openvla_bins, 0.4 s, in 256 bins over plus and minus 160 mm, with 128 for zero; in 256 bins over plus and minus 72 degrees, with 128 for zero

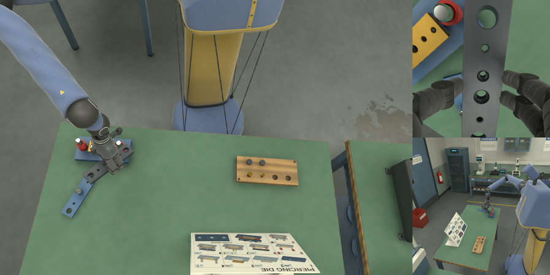R -390 95 1206, -14 53 84, 72 63 -28, 46, tips 0 -33 176, 15 35 178, -15 35 178. Base. Camera 1323, 7 -40 -91

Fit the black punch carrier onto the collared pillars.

95 91 133 133 157 174 52 128 128 128 128 128 128 128 128 128 128 128 128
